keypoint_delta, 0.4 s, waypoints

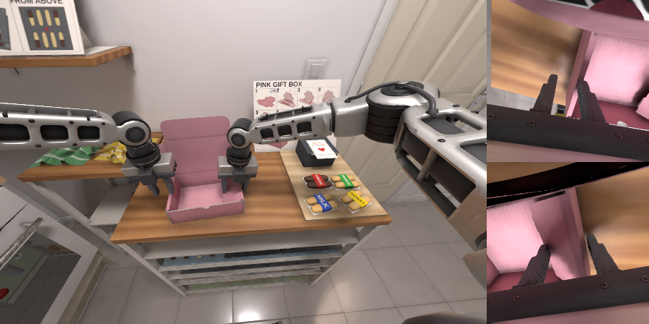R -30 421 339, -13 99 -3, 98 13 16, 55. L -235 383 302, 0 100 1, 99 -1 17, 32. Base. Head -10 42. Camera 465, 0 67 74, 100 0 0

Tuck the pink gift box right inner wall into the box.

R495515501547512507513493501 L501513501503500499494499498 B500500500
